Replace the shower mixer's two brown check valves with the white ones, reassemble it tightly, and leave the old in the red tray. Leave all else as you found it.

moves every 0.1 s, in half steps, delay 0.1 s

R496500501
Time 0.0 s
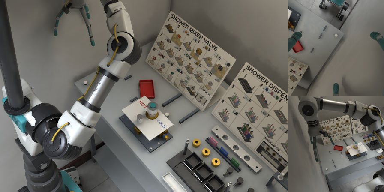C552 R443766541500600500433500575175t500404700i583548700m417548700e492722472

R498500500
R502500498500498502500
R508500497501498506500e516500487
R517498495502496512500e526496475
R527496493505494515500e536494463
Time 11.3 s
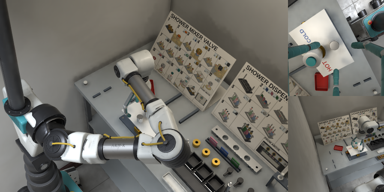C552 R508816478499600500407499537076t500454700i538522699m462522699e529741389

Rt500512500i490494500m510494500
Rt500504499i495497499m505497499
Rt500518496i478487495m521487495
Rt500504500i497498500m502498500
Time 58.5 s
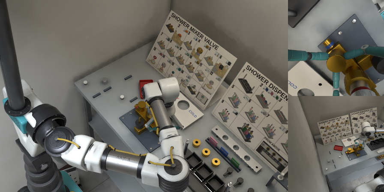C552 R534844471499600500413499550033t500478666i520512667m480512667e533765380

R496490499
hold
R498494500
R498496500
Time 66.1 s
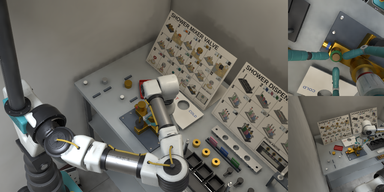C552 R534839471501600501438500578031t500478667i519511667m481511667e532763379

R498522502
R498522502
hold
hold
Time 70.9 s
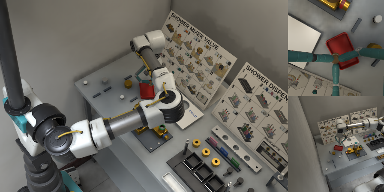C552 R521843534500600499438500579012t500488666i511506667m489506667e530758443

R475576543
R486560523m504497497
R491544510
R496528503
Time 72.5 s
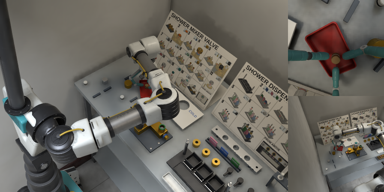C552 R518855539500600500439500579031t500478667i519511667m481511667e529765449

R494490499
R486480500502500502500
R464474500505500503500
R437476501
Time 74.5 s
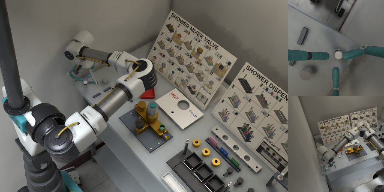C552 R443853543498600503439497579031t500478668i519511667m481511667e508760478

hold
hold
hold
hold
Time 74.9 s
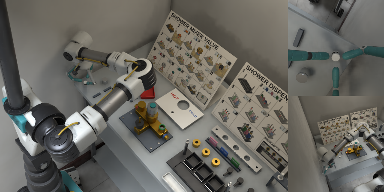C552 R442854543498600503439497579031t500478668i519511667m481511667e508761478

hold
R500502500
hold
hold
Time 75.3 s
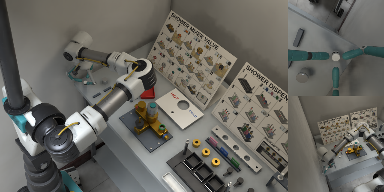C552 R443854543498600503439497579031t500478668i519511667m481511667e508761478

R498510498
R498518498
R498524498
R498524498
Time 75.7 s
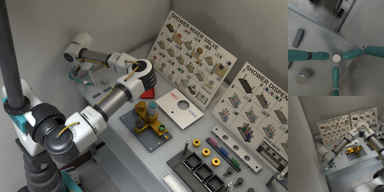C552 R443856542498600503439497579031t500478668i519511667m481511667e508762478

R498518498
hold
hold
hold
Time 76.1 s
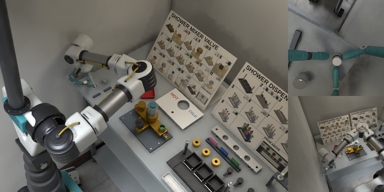C552 R443858542498600503439497579031t500478668i519511667m481511667e508763478

Rt500503500i498499500m502499500
Rt500508500i493496500m507496500
Rt500512500i490494500m510494500
Rt500504500i498499500m503499500
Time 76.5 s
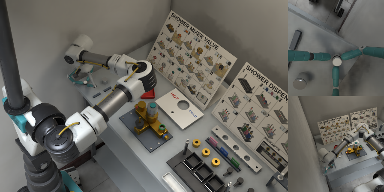C552 R443858542498600503439497579021t500484668i515508667m485508667e508763478

Rt500502498i497499498m503499498
Rt500502497i496498497m504498497
hold
Rt500503499i495497498
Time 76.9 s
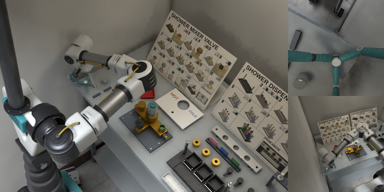C552 R443858542498600503439497579015t500487666i512507667m487507667e508763478

Rm504498498
hold
hold
R500488498498500498500
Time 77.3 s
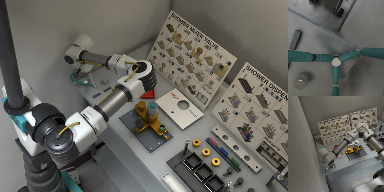C552 R443858542498600503439497579015t500487667i512507667m487507667e508763478

R505474495495500497500
R521458482495500497500
R541448467495500497500
R566438448e548456437
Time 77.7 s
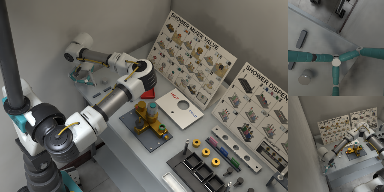C552 R445854541499600501439499579015t500487667i512507667m487507667e508761478

R583430437498500498500e559450417
R591424430
R597424425
R598428422
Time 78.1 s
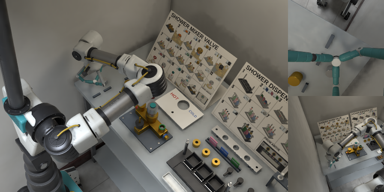C552 R460842529500600500439500579015t500487667i512507667m487507667e520753461

R600430422
R600432420e550468376
R600434420
R602436420
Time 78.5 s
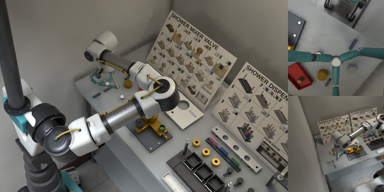C552 R476831517500600501439499579015t500487667i512507667m487507667e528748442

R602440418
R606444419
R605448417e520500371
R607454415e514502370
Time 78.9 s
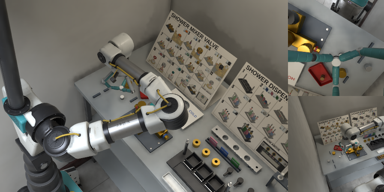C552 R492822504500600500439499579015t500487667i512507667m487507667e533747421

R609458414
R611466414498498498500
R611476414
R611494414
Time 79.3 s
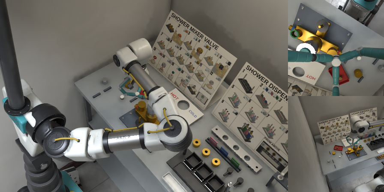C552 R508816492500600500438500579015t500487667i512507667m487507667e534747406

R609510414e494536392
R600532420
R586552431
R566574446
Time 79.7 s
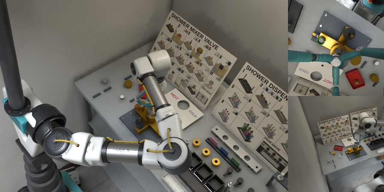C552 R527819477500600500438500578015t500487667i512507667m487507667e533755386

R550590459
R530584475
R518572485
R507550493
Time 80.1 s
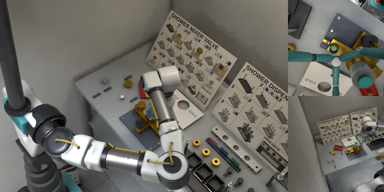C552 R534832472500600499438500578015t500487667i512507667m487507667e532762381

R499536496
R498526498
R498522498
R498514500
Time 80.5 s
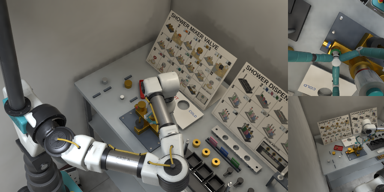C552 R534837471500600499438501578015t500487667i512507667m487507667e533764380

hold
hold
hold
hold
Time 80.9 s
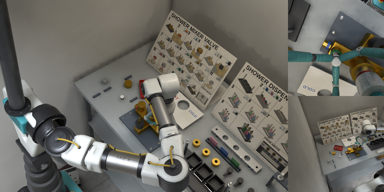C552 R534838471500600499438501578015t500487667i512507667m487507667e533765380

hold
hold
hold
hold
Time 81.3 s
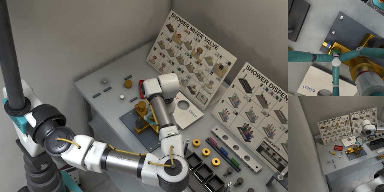C552 R534838471500600499438501578015t500487667i512507667m487507667e533765380

R496502499
R498506498
R497510496502498500500
R498514498
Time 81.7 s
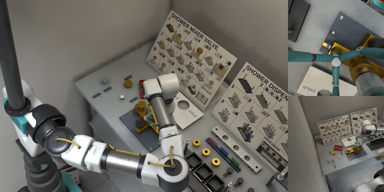C552 R534839471500600500438500578015t500487667i512507667m487507667e533765380

R498514498
R498514500500500500500
R498512500
R498510500i495499498m504497498
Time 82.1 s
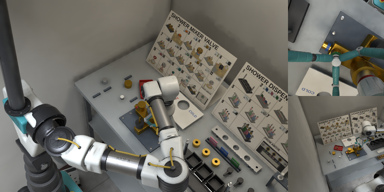C552 R534841471500600500437500578015t500487667i512507667m487507667e533766379

R496508501e499500494
R496508501e499500494
R496508501e499500494
Re499500494
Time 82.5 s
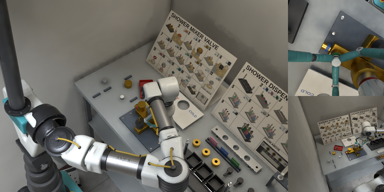C552 R534843471500600500438500578015t500487667i511507667m487506667e533766379

hold
hold
hold
Rt500502499i497498498m505498498
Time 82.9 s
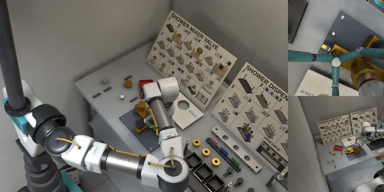C552 R534843471500600500438500578015t500487667i511507667m487506667e533766379

R498500500t500501500i499499499m502499499
Rt500499500i500501500m499500500
Rt500499500i501501500m499501500
Rt500498500i501501500m498501500
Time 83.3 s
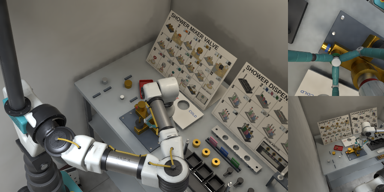C552 R534843471500600500438500578017t500486667i512508667m486507667e533766379

Rt500498500i502501500m498501500
Rt500495500i504502500m496502500
Rt500494500i505502500m497503500
hold
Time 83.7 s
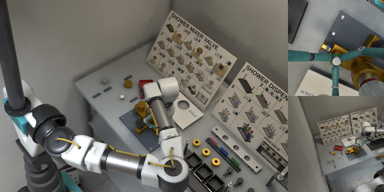C552 R534843471500600500438500578026t500481667i516510667m482509667e533766379

hold
hold
hold
R496472501
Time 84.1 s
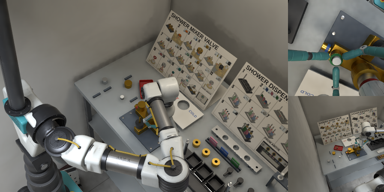C552 R534843471500600500438500578030t500479667i518511667m482510667e533766379

R494442503
R492404512
R486382523
R476382539e502450538
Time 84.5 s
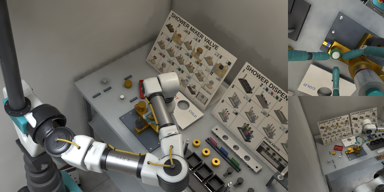C552 R534832472500600500438500578030t500479667i518511667m482510667e532762381

R465396557t500497500i503502500m497502500e504442558
R454422575t500491500i508504500m492505500
R446450590
R437480606500504500500
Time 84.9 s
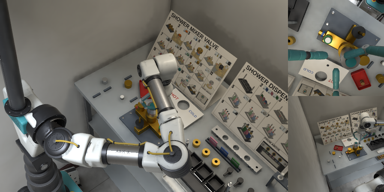C552 R529819481500600500438500578041t500473667i523513667m477514667e533755388

R431506617500506500500
R426530622500508500500e505492623
R426546624500508500500e499498626
R428560622502508502500e495508625
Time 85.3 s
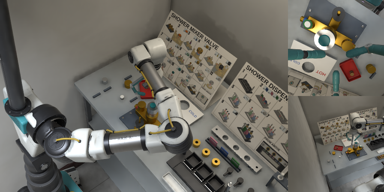C552 R519819499500600499440501580048t500470667i526515667m474515667e535751407

R429570618
R432578615502506500500
R432582613502508500500
R433586609502508500500e476540618
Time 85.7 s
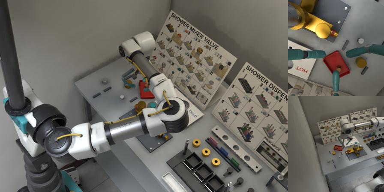C552 R509830518500600499443501582048t500470667i526515667m474515667e533752427

R437590606502508500500e471544613
R442588599502508500500e469544601
R446584586502508500500e469546589
R459570568502508500500
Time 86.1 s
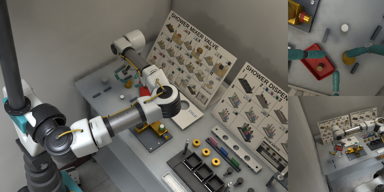C552 R500844534500600499447501585048t500470667i526515667m474515667e529758447

R470554548502508500500
R482532527
R490518512502504500500
hold
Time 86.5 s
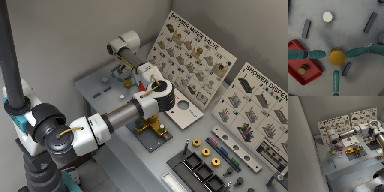C552 R495852542500600499450500587048t500470667i526515667m474515667e525764457

hold
hold
R498512500
R498524500
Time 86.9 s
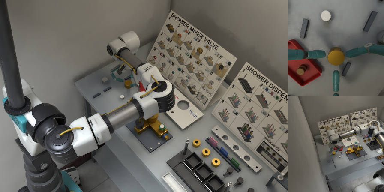C552 R495853542500600500451500587048t500470667i526515667m474515667e525764457

R498534500
R496534501
R496524501
hold
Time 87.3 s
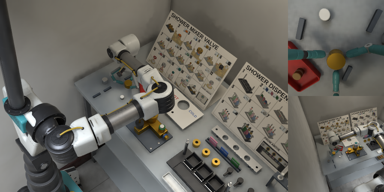C552 R495858542500600500451500587048t500470667i526515667m474515667e525767457

hold
hold
Rt500503500i498499500m502498500
Rt500508500i493496500m507496500
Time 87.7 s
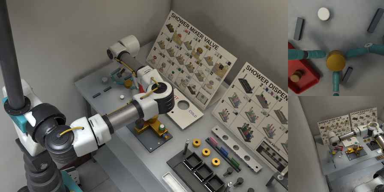C552 R495858542500600500451500587047t500470667i526515667m474515667e525768457

Rt500512500i490495500m510494500
Rt500501500i499500500m501500500
R498500500t500501498i498499498m502499498
Rt500503496i495497496m505497496
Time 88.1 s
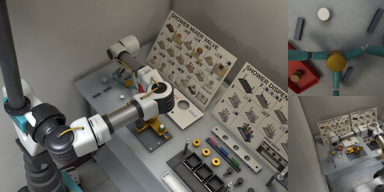C552 R495858542500600500451500587036t500476667i521512667m479513667e525768457

Rt500506497i493496497m507496497
hold
Rt500505499i494496498m506496498
hold
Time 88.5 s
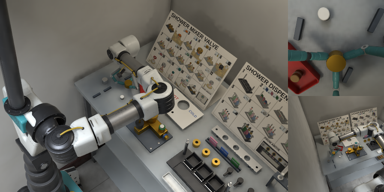C552 R495859543500600500451500587033t500477666i520512666m480512666e525768457

Rt500505498
hold
hold
R500476498500500498500
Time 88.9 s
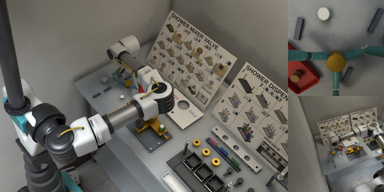C552 R495858543500600500451500587033t500477666i520511666m480511666e525768457

R506452497
R521426490e506458479
R540410483e512450463
R562404473e516448453
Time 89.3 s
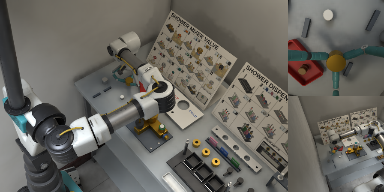C552 R497851542500600500451500587033t500478666i520511667m480511667e525765456

R581404464
R594408456500498500500
R599416449500496500500
R601422438500488498500
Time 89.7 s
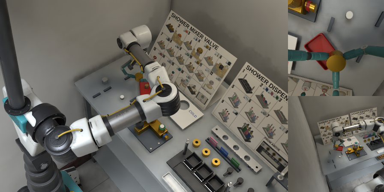C552 R510837536500600501450500587033t500478666i520511667m480511667e528757447

R599428428500482498500e523478419
R593434417498476498500e523482409
R585442404498474500500e520486405
R575450392498474500500e521492395
